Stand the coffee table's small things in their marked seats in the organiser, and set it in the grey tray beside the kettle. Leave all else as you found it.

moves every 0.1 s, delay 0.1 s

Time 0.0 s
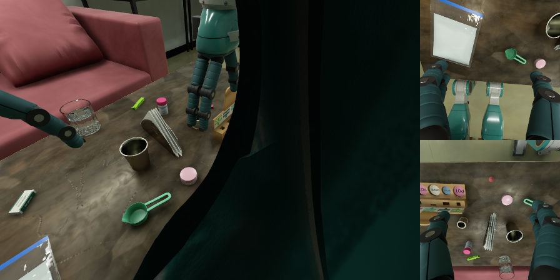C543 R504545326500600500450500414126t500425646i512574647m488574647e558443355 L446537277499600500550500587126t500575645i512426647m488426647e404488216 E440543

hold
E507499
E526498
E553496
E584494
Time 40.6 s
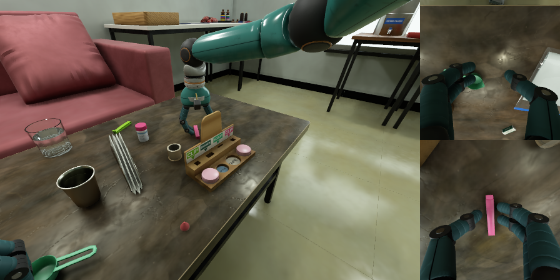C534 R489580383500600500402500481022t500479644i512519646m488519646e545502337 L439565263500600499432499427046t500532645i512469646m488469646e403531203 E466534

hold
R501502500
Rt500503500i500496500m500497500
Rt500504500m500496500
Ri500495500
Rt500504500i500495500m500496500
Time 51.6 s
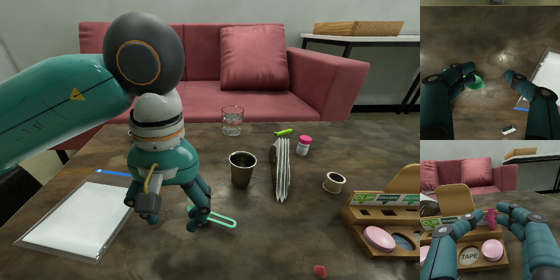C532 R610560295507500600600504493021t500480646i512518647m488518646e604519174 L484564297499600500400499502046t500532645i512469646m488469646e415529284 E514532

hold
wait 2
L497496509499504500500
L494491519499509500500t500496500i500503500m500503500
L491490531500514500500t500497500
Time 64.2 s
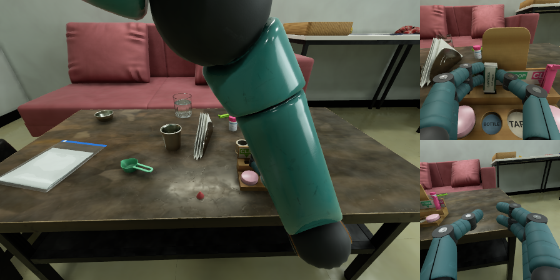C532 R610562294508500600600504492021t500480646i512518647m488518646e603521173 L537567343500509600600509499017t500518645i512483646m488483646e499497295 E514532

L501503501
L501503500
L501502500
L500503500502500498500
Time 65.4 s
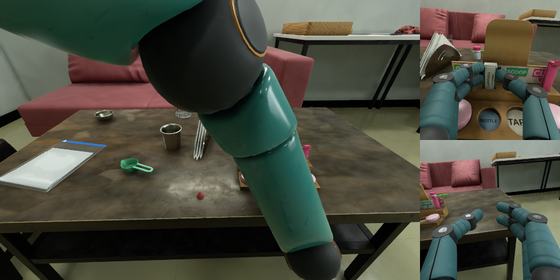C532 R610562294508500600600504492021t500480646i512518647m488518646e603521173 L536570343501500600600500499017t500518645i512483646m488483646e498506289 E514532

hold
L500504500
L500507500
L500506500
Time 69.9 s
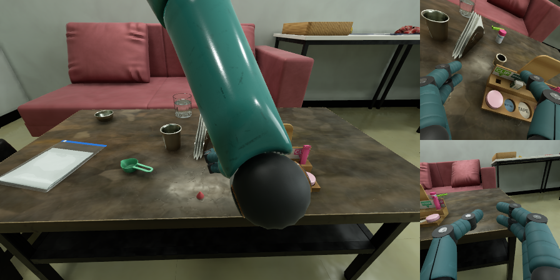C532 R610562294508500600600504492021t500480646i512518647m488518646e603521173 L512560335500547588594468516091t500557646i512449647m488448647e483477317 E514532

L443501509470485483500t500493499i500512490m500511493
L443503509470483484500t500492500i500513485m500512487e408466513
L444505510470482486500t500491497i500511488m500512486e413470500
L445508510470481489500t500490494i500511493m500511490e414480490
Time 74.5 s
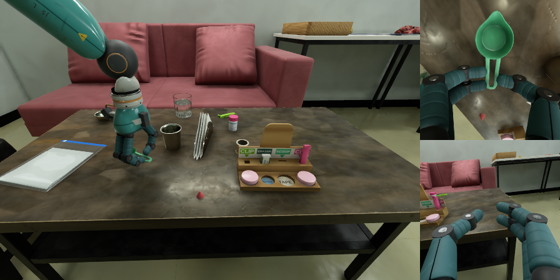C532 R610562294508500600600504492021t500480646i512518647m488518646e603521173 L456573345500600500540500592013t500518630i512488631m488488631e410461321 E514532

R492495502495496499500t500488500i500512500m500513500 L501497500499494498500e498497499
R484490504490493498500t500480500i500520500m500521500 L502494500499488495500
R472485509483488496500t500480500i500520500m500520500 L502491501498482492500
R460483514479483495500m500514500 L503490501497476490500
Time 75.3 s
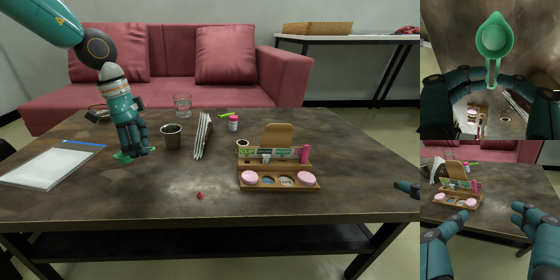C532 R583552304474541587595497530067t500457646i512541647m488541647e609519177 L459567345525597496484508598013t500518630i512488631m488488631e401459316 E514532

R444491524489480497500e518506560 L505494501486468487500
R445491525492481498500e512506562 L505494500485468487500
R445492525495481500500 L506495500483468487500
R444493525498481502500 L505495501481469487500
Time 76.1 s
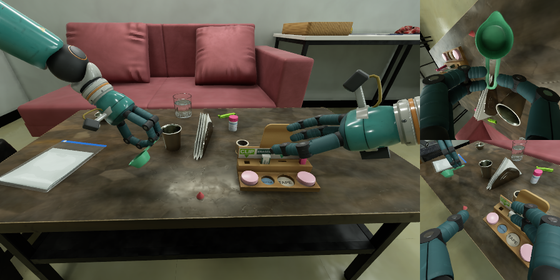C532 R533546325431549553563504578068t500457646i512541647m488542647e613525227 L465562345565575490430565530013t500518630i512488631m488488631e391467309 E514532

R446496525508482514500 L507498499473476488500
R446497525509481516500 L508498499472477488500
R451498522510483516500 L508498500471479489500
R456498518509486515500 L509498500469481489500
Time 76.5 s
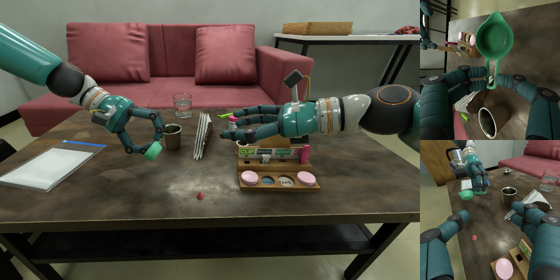C532 R509544335410526535538504593068t500457646i512541647m488542647e598530246 L469560345581558488441577476013t500518630i512488631m488488631e390474307 E514532

R468499513507490511500 L510498500468483489500
R479499508505493507500 L510499500468484489500
R490500504502497504500 L511499499467486489500
L511499499466488489500
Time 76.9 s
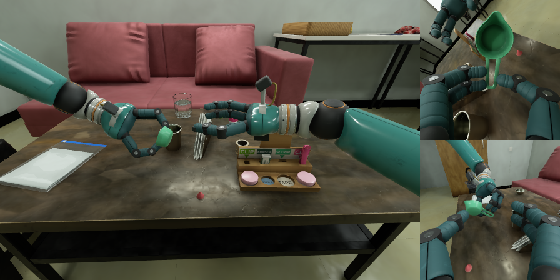C532 R496543340403509524524500597068t500457646i512541647m488542647e580534255 L473559345592537487465561429013t500518630i512488631m488488631e393482308 E514532

L513499499465490489500
L513499499467492490500
L513500498471494492500e515516505
L512499498476496493500
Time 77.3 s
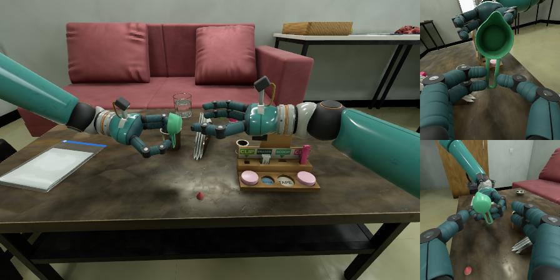C532 R496543340403509524524500597068t500457646i512541647m488542647e579534256 L478558344598516486483521404013t500518630i512488631m488488631e398491309 E514532

L511499499482498494500
L507500499488499496500
L504500500
L501500500498500500500
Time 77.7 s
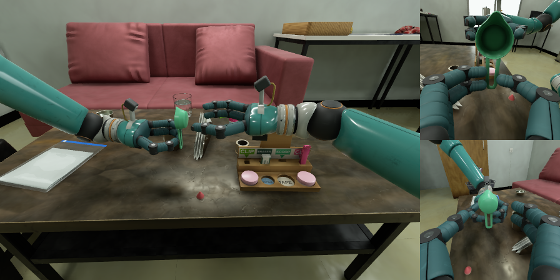C532 R496543340403509524524500597068t500457646i512541647m488542647e579534256 L482557344599505486486498401013t500518630i512488631m488488631e403495310 E514532

L500500500
hold
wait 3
R501500499
Lt500495498i500502501
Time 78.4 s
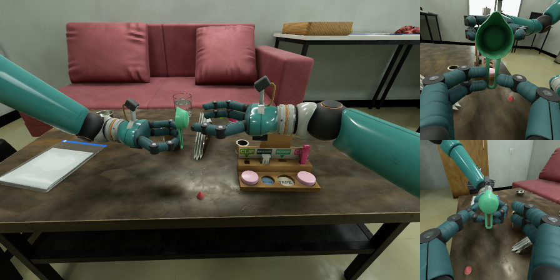C532 R496543340403509524524500597068t500457646i512541647m488542647e579534256 L482557344599505486486497401013t500518630i512488631m488488631e403496310 E514532

hold
hold
R496499502499494499500t500501500i500499500m500499500
R492498505498489497500t500505500i500497500m500496500
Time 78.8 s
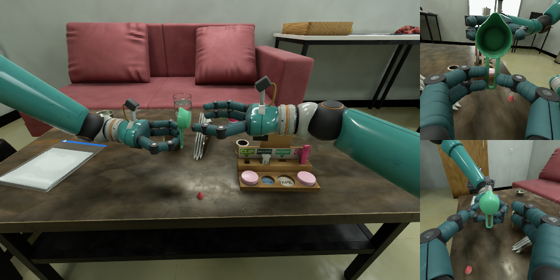C532 R496543339403509523523501597068t500457646i512541647m488542647e579534256 L482557344599505486486497401013t500518630i512488632m488488632e403496310 E514532

R490498506498488496500t500503500m500497500
R489499505498488496500m500498500
R488499503498492498500t500506499i500495499m500495499 Li500503498m500505497
R486501502499496499500t500502500i500499500m500499500
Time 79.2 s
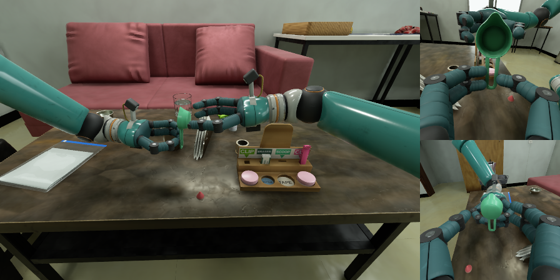C532 R492543341401515505506503600062t500460646i512539647m488539647e575527267 L482557344599506486486497401013t500518630i512488632m488488632e403496310 E514532

R486502501t500505500i500496500m500496500
R488501501t500499500i500500501m500500501
R493501500
Ri500501500m500501500
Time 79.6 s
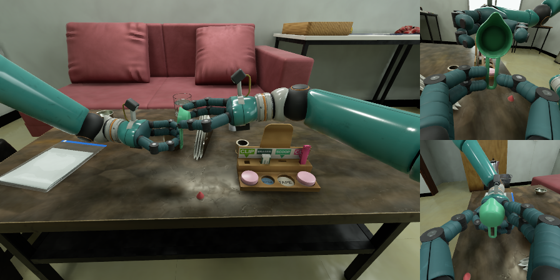C532 R486543342401515503503503600056t500464645i512536647m488536647e571525271 L482557344599505486486497401013t500518630i512488632m488488631e403496310 E514532

hold
Rt500504500i500495499m500495499
Rt500505500i500495500m500495500
Rt500505500i500495500m500495500
Rt500505500i500495500m500495500
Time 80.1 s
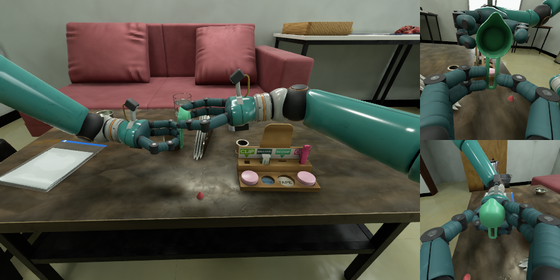C532 R486544342401515503504503600050t500466645i512533647m488533646e570525270 L482557344599505486486497401013t500518630i512488632m488488631e403496310 E514532

Rt500505500i500495500m500495500
Rt500505500i500495500m500495500
Rt500505500i500495500m500495500
Rt500505500i500495500m500501500
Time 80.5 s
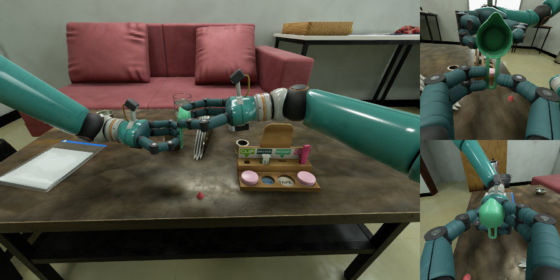C532 R486544342401515503504503600040t500471645i512528647m488529647e570525270 L482557344599505486486497401013t500518630i512488632m488488631e403496310 E514532

Rt500505500i500495500m500501500
Rt500505500i500495500
Rt500501500i500499500m500499500
Rt500503499i500497499m500496499
Rt500504498i500496498m500495499
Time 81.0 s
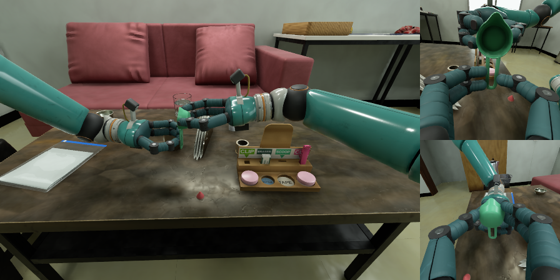C532 R486544342401515503504503600035t500475646i512525647m488529647e570525270 L482557344599505486486497401013t500518631i512488632m488488631e403496310 E514532

Rt500505498i500495498m500495499
Ri500495499 Lm500504498
Rt500504499
hold
Ri500496499 Lt500497498i500502499m500503499
Lt500499500i500501500m500501500
Lt500501500i500499500m500499500
Lt500502500i500497500m500497500
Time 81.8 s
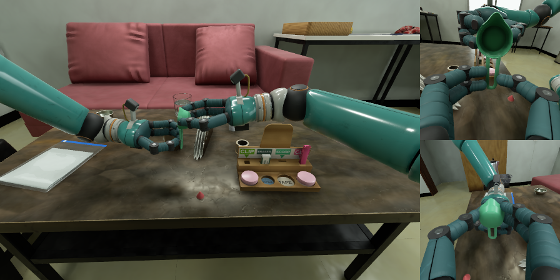C532 R486544342401515503504503600033t500476645i512524646m488528647e570525270 L482557344599505486486497401013t500518631i512488632m488488631e403496310 E514532

Lt500504500i500496500m500496500
Lt500506500i500491500m500492500
Lt500508499i500488499m500489499
Lt500505499
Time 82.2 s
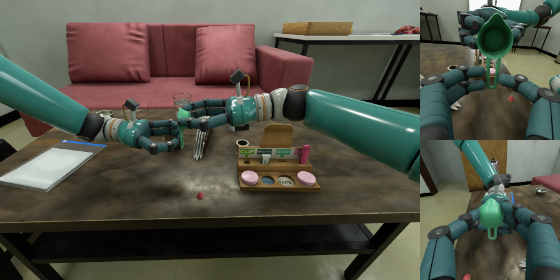C532 R486544342401515503504503600033t500476645i512523646m488528647e570525270 L482557344599505486486497401020t500522631i512484632m488484631e403496310 E514532

Li500494499
hold
hold
hold
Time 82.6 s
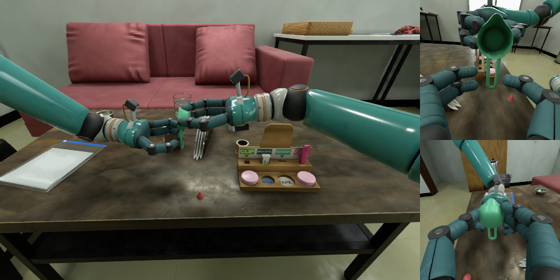C532 R486544342401515503504503600033t500476645i512523646m488528647e570525270 L482557344599505486486497401035t500527630i512475631m488475630e403496310 E514532

L499500500t500499500
L491499501
L482499503
L475499504
L472499504
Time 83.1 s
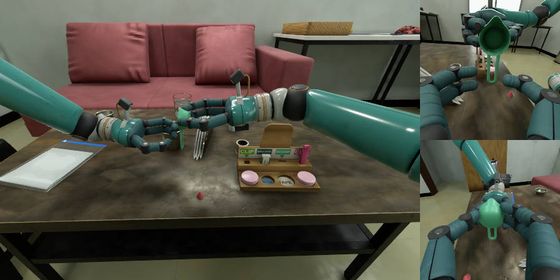C532 R486544342401515503504503600033t500476645i512523646m488528647e570525270 L477557345599505486486497401034t500526630i512475631m488475630e402495310 E514532

L475499503
L482499502
L491499501
hold
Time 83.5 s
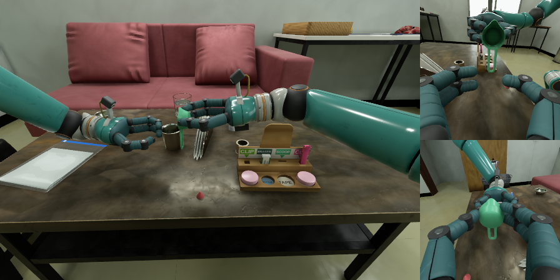C532 R486544342401515503504503600033t500476645i512523646m488528647e570525270 L468557346599506486486497401034t500526630i512475631m488475630e400495308 E514532

hold
hold
hold
L501500500
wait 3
R508495496500507499500
R518491491500514498500
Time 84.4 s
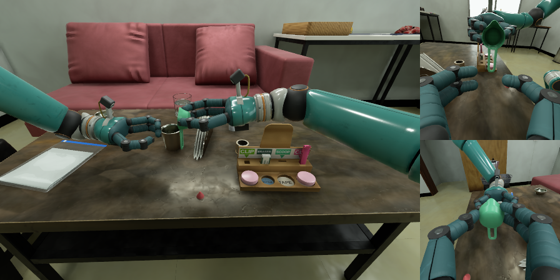C532 R486543342401515504505503600033t500476645i512523646m488528647e570525270 L468557346599506486486497401034t500526630i512475631m488475630e400495308 E514532

R528491484499520497500
R533492481499524497500
R536494480500526497500t500505499
R537496484500525498500t500506499i500496499m500495499
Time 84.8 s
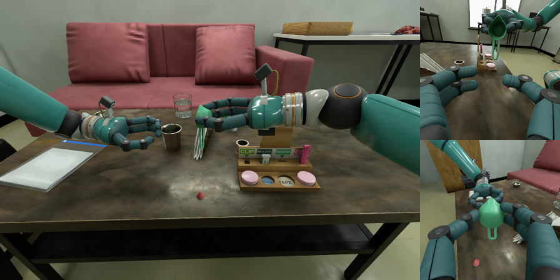C532 R499540336409520535537503593033t500476645i512523646m488528647e587533253 L468556346599506486486497401034t500526630i512475631m488475630e400495308 E514532

R536497486500525499500t500504499i500497499m500496499
R537499490501527500500t500505499i500496499m500495499e487523440
R543503495501531499500t500504499m500496499e453535431
R550510501501535499500e435531435
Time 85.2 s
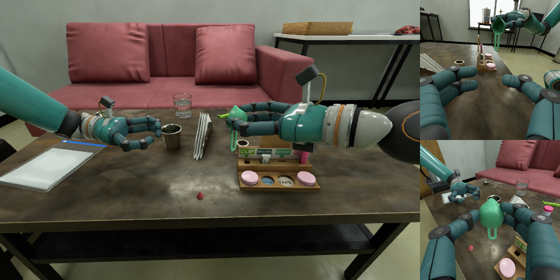C532 R516539331430521568570502571032t500476645i512523646m488528646e594538230 L468557346599506486486497401034t500526630i512475631m488475630e400495308 E514532

R554516509502538499500t500506498m500495499e424522449
R552521515502538499500i500495499e416513466
R544525517502534500500
R532527515502526500500m500494499 L500500500
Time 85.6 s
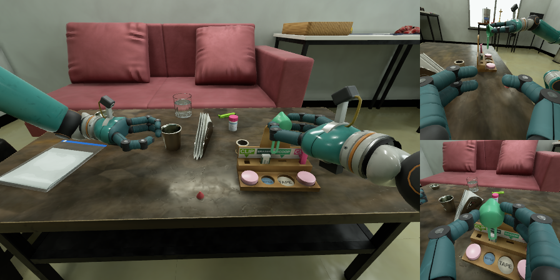C532 R540545336476519595597500525032t500477645i512523646m488528646e564548208 L468556346599506486486497401034t500526630i512475631m488475630e400495308 E514532

R520525511501518500500
R510519507501511500500
R503510503500506500500t500504499i500497499m500496499
R500503501
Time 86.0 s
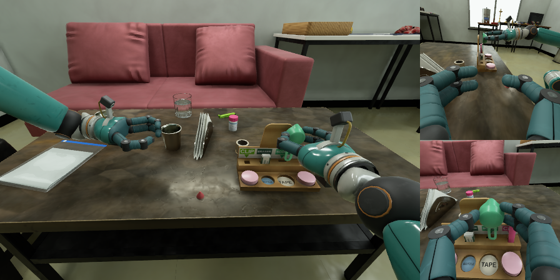C532 R549554340499517599600499501032t500476645i512523646m488528646e545547208 L468556346599506486486497401034t500526630i512475631m488475630e400495308 E514532

hold
hold
hold
R497502504
R494504507
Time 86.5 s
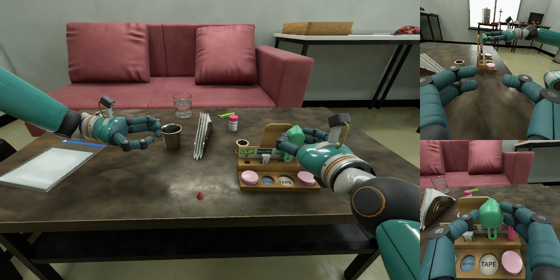C532 R549554340500517599600499500032t500476645i512523646m488528646e542546208 L468556346599506486486497401034t500526630i512475631m488475630e400495308 E514532

R495504507500501500500
R497504505
R499504503
R500503502
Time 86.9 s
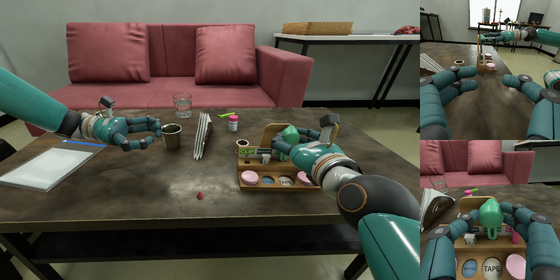C532 R547556343501517599600499499032t500476645i512523646m488528646e540546211 L468556346599506486486497401034t500526630i512475631m488475630e400495308 E514532

R500502502
R500503502
R500503501
R500504499
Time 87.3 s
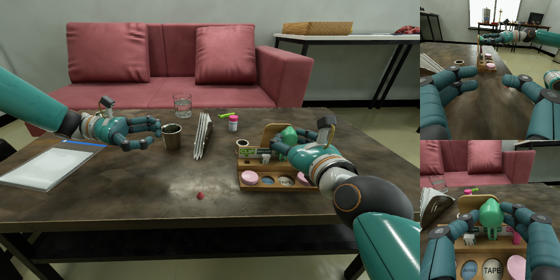C532 R547557344501517599600499499032t500476645i512523646m488528646e541546212 L468556346599506486486497401034t500526630i512475631m488475630e400495308 E514532

R499504499
R500505499
R500503500
hold
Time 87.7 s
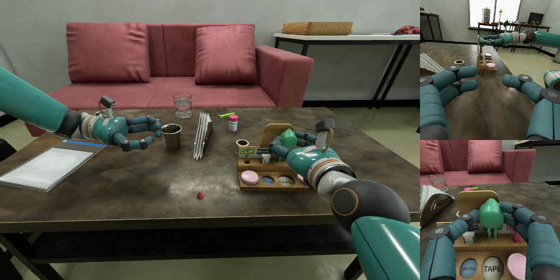C532 R547559343501517599600499499032t500476645i512523646m488528646e541546211 L468556346599506486486497401034t500526630i512475631m488475630e400495308 E514532

hold
hold
R500505500
R500510500
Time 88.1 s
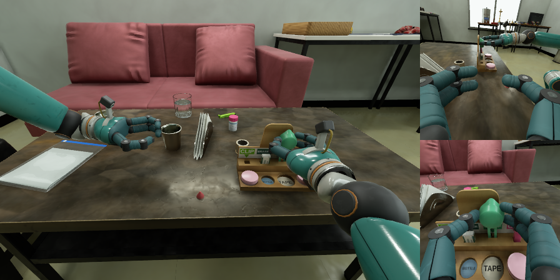C532 R547559343501517599600499499032t500476645i512523646m488528646e541546211 L468556346599506486486497401034t500526630i512475631m488475630e400495308 E514532

R500512499
R501510500
R500506500
R500502500
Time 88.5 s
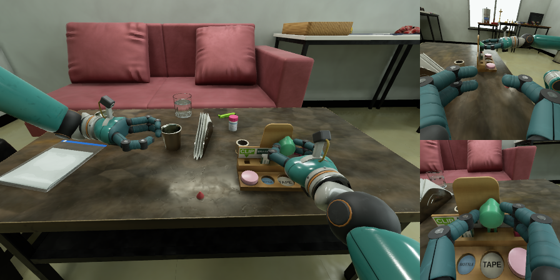C532 R547564343501517599600499499032t500476645i512523646m488528646e543547211 L468556346599506486486497401034t500526630i512475631m488475630e400495308 E514532

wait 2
R500501500t500502500i500499500m500498500
Rt500500501i500499500m500499500
Rt500498500i500502500m500502500
Rt500497500i500503500m500503500
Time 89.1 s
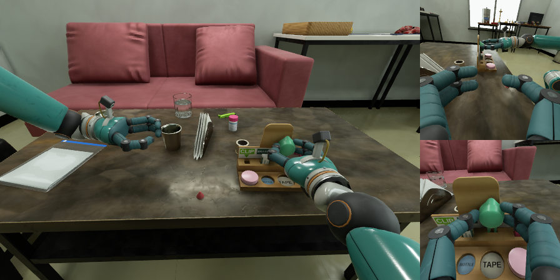C532 R547564343501517599600499500033t500476646i512523646m488528647e543547212 L468556346599506486486497401034t500526630i512475631m488475630e400495308 E514532

Rt500496499i500504500m500504500
Ri500504500
Rm500500499
Rt500498500i500503500m500498500
